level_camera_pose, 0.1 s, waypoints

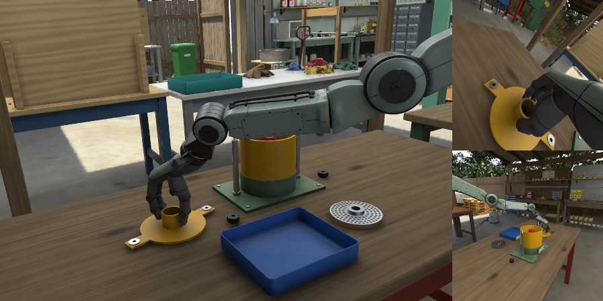R -148 419 796, 0 100 0, -81 0 58, 46, tips 20 22 149, 32 87 150, 8 87 150, -13 51 67. Camera 459, -1 32 95, 100 4 0
R463605449500600500419500558046t500500500i500500500m500500500r500500500

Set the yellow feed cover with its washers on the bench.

Rt500500499i500501500
